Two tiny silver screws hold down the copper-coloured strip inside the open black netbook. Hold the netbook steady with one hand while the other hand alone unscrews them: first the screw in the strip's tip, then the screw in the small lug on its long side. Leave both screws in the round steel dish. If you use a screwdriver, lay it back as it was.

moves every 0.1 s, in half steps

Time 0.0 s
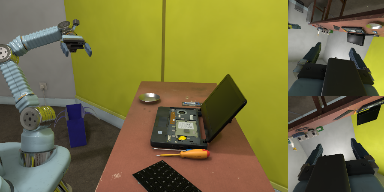C522 R394562351595525483521487597094e319564436 L422550506546536419584511553094e326556524

R500498497 L500498497
R500492497 L500492497
R501478499e500482500 L501478499e500482500
R500462500e501464501 L501460499e501464501
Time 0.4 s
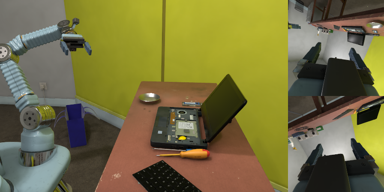C522 R394559351595525483521487597094e319563436 L422548506546536419584511553094e326556523

R500450500e500452500 L501448499e500450500
R500448497e500452500 L499446499e501450499
R500452497e500454500 L500452497e500454500
R500468497e499462501 L500466497e497462500
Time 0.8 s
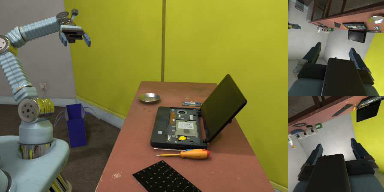C522 R394550351595525483521487597094e319553436 L422539506546536419584511553094e327546523

hold
hold
hold
hold
hold
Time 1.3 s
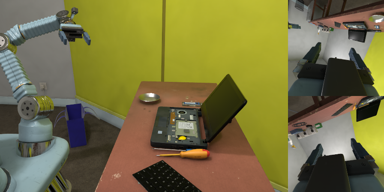C522 R394549351595525483521487597094e319551436 L422537506546536419584511553094e326543523

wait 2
R503500494498496504500
R507502490494492508500
R511506485488488514500
R515508481484484518500
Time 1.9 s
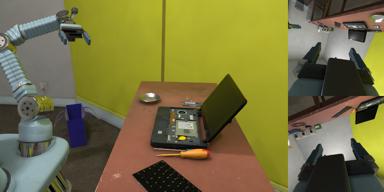C522 R395549349595529486517492598094e318548432 L422537506546536419584511553094e326543523

R521510475479478522500e483468437
R528514471476472524500e482462421
R534516469471466527500e487460409
R542518469465460530500e494456399
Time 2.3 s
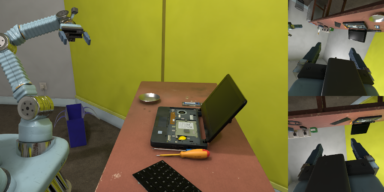C522 R400552344590543497498509600094e315541418 L422537506546536419584511553094e326543523

R552520468460454531500e503456388
R562524467455448531500e516456379
R572526469451442529500e531460374
R583526475449436528500e546464373
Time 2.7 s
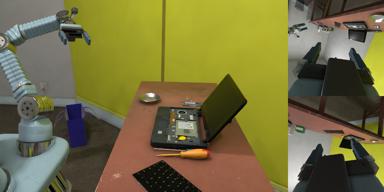C522 R412557338577563511460534585094e318532394 L422537505546536419584511553094e326543523

R596526483447430525500e563468374
R605526490444424522500e579474379
R617526501443420517500e594480389
R627526514443418515500e609486403
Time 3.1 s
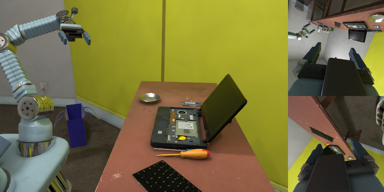C522 R429562336560578519424547545094e333527370 L422537505546536419584511553094e326543523

R633526530444416510500e621492419
R635524544444416508500e627498437
R635524558447418505500
R634522575450418502500
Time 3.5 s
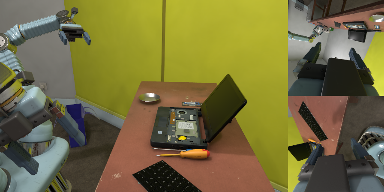C522 R459568344541590515416544469094e359526356 L422537505546536419584511553094e326544523

R628522586453422499500
R619520594455426498500
R608520599459430497500e611516523
R595518603463436496500
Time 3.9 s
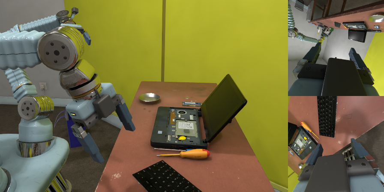C522 R483573362535594507445526421094e383529357 L422537505546536419584511553094e326543523

R582518601466442496500
R567516593471450495500
R553514584476458495500
R541510571480466496500
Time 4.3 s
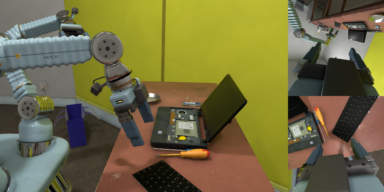C522 R496577379535594500475510404094e399533365 L422538505546536419584511553094e326543523

R532508558486472497500
R521506541490480498500
R510502523494490497500
R504498510
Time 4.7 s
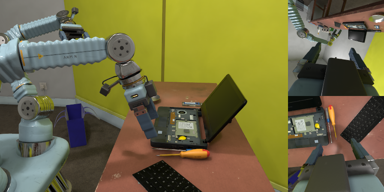C522 R503579390537593497493500400094e405535369 L422537506546536419584511553094e326543523

R499496501500500500500
hold
hold
R499498499
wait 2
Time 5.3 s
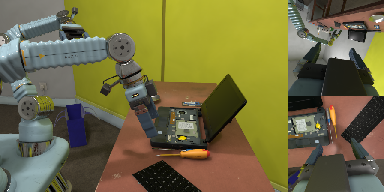C522 R503579391537593497493500400094e405535369 L422537506546536419584511553094e326543523

R497496497
hold
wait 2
R501500499500500500494 L507500490507504496500
R506506497500500500475 L521506481515508489493
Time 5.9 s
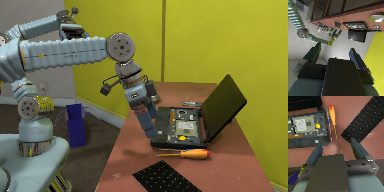C522 R503579391537593497493500400094e405535369 L423538505546537419585510552094e327543524

R513516496 L544514462529514481500
R519524497500500500464 L560520447542520472487
R526532495 L578524434552526465500
R528536496500500497471 L584526431555530463494
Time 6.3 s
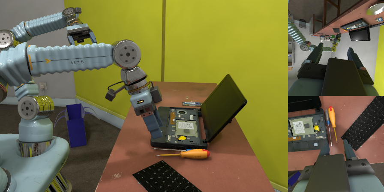C522 R506584390537593497493500400044e408537370 L434542496543550424590483540081e335539525

R528534496 L588528427555534463500
R524528497500500500490 L587528426557536464494
R517520498 L588528427555540466500
R511512498 L588526427555542468494
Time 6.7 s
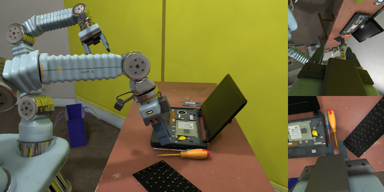C522 R512590390537593497493500400020e413540370 L452548482539567437588453505069e352532524

L587528429555544471500
L585530427555546474493
L584532429553550475500
L582534427550552478494
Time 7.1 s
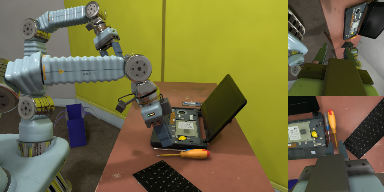C522 R512591389537593497493500400020e413540371 L469555468534581453573445458056e374526517

L578538425549554482500
L577542424549556485494
L575542425549556488500
L575542425547558492494
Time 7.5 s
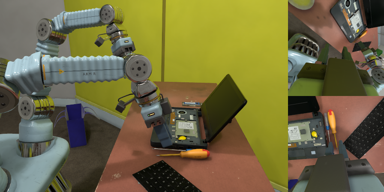C522 R512591389537593497493500400020e413540371 L483562455528590467548457423044e397526503

L574542427545560496500
L574544427543560499496
L572544434538556500500
L569546442533548500500
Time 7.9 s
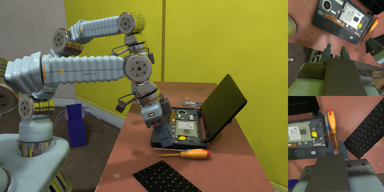C522 R512591389537593497493500400020e413540370 L500572439520597488506487401034e420536483

L563548456524536500500
L556550470516522499500
L550550484510512499500
L541546492504504499497
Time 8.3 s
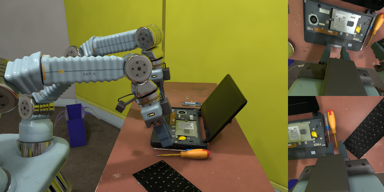C522 R512591389537593497493500400020e413540371 L512582432518598498487500401034e434550468

L527534497
L516520499
L507508502
hold
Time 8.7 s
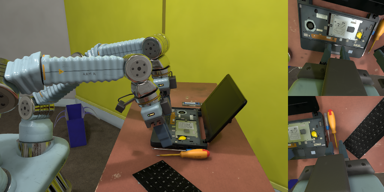C522 R512591389537593497493500400020e413540370 L516588431518598498487500401031e437554466

L499496501
hold
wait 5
R497496503 L497494503
hold
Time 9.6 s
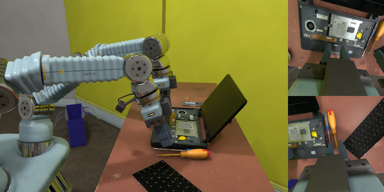C522 R512591389537593497493500400020e413540371 L516588432518598498487500401031e437554467

hold
L496498501
hold
hold
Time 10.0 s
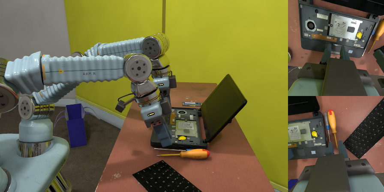C522 R512591389537593497493500400020e413540371 L516587432518598498487500401031e436554467

R501502501 L494488505494504500500
R504510502 L490478512489510500503
R507522502 L479458525479518498500
R508530503500498500500 L469442534469528496503
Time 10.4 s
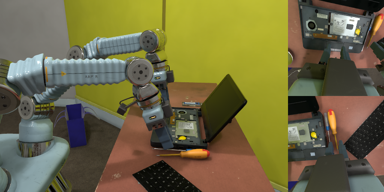C522 R513594390537593497493500400020e414541371 L513582435518597487479491403037e434549473

R510534502 L460422545461534493500
R510530502 L455414549456540494503
R507524499 L450408549454542494500
R506518500 L446408547452542492500
